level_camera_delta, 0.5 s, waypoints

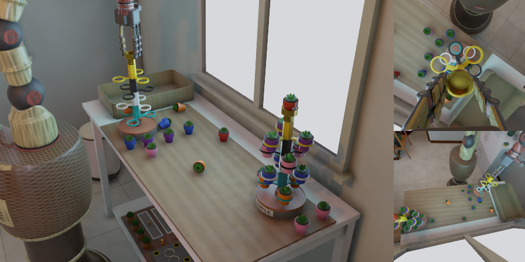R -290 590 1694, 0 100 0, -91 0 41, 50. Base. Camera 992, -1 50 87, 100 2 0

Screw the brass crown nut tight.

R500499499500509500510 B500500500
